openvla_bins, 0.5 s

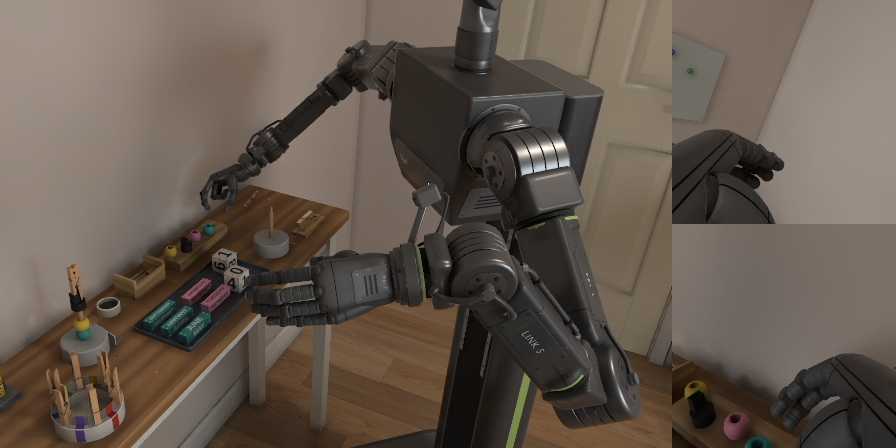R -286 -42 1596, -17 96 -21, -98 -16 10, 33, tips 12 17 104, 20 62 105, 5 62 105, -8 34 56, -18 32 50. L -52 53 716, -77 2 64, 62 -20 76, 81, tips 13 10 103, 18 -89 104, 3 -89 105, -11 -90 102, -24 -88 86. Base. Camera 853, 5 -87 -49

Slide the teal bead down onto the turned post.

123 136 129 126 131 129 106 128 128 128 128 128 128 128 128 128 128 128 128 128 128 128 128 128 128 128 128 128 255 128 128 128 128 128 128 128 128 128 128 128 128 128 128 128 128 128 128
